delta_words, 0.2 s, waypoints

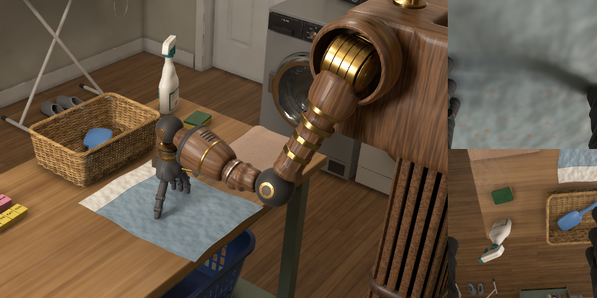R -39 585 1932, 0 100 0, -61 0 -79, 126, tips 0 -75 145, 23 74 147, 0 74 147, -23 74 147. L -105 1112 1581, 0 100 1, -38 1 -92, 126, tips 0 76 145, 23 -72 147, 0 -73 146, -23 -73 147. Camera 1129, 2 51 86, 100 -5 0

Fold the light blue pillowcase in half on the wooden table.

R left 3 down 2 tipaway 0 L right 1 down 7 away 19 tipaway 0 close 10t500495502i500502501m500500500r500499499
